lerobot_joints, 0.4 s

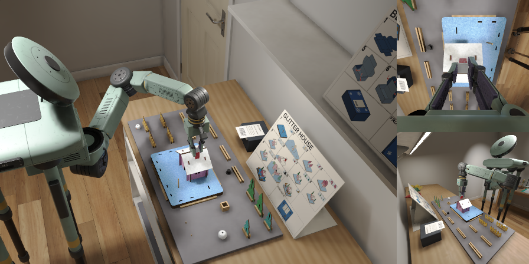R joints -57 107 69 114 66 100 28, 633 -33 193, 1 -2 -100, -100 1 -1, 21. Torso joints 618. Base. Camera 173 -1180 1405, 28 69 -67, 93 -36 2
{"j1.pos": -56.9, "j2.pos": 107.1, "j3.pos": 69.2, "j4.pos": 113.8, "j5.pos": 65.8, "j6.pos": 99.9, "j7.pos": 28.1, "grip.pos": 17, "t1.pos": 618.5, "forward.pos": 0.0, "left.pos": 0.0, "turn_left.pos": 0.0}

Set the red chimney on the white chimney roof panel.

{"j1.pos": -57.3, "j2.pos": 106.6, "j3.pos": 69.6, "j4.pos": 114.4, "j5.pos": 66.4, "j6.pos": 99.5, "j7.pos": 28.2, "grip.pos": 9, "t1.pos": 618.5, "forward.pos": 0.0, "left.pos": 0.0, "turn_left.pos": 0.0}
